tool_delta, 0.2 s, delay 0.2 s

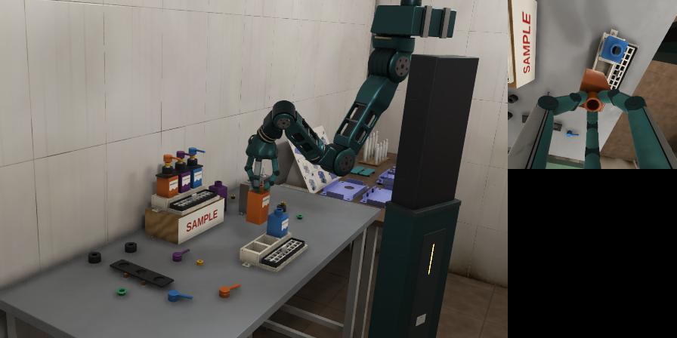R 46 480 1496, -1 100 1, 72 1 -69, 20, tips 0 -18 152, 16 9 152, -16 9 152. Base. Camera 702, 2 28 96, 100 -6 0

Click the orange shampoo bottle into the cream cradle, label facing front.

R463539547498500494501t500529482i465479471m535480472 B500500500
